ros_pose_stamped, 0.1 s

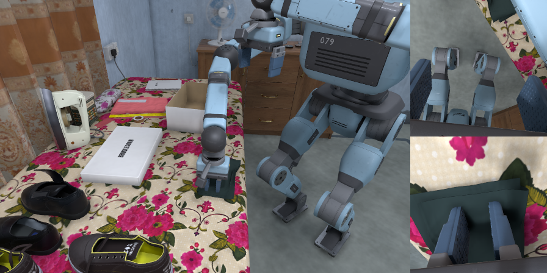R 736 -30 777, 0 0 -100, 64 -77 0, 25. L 600 -9 1138, 0 0 -100, 0 -100 0, 94. Camera 1152 438 1349, -54 -66 -53, -77 63 0
right_pose: {position: {x: 0.7364, y: -0.0301, z: 0.7767}, orientation: {x: 0.940, y: 0.342, z: -0.002, w: 0.000}}
right_gripper: {position: 0.0251}
left_pose: {position: {x: 0.5995, y: -0.0085, z: 1.1384}, orientation: {x: 1.000, y: 0.000, z: 0.000, w: 0.000}}
left_gripper: {position: 0.0940}

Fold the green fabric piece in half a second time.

right_pose: {position: {x: 0.7290, y: -0.0201, z: 0.7747}, orientation: {x: 0.940, y: 0.342, z: -0.002, w: 0.000}}
left_pose: {position: {x: 0.5995, y: -0.0081, z: 1.1384}, orientation: {x: 1.000, y: 0.000, z: 0.000, w: 0.001}}
